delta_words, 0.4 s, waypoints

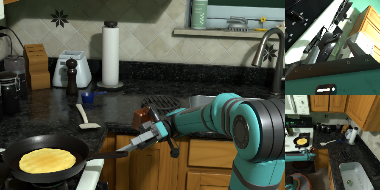R -29 539 1106, -75 11 -65, 43 -66 -61, 92. Camera 626, 1 32 95, 100 -3 0

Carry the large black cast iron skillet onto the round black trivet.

R left 56 down 8 near 52 tipaway 0
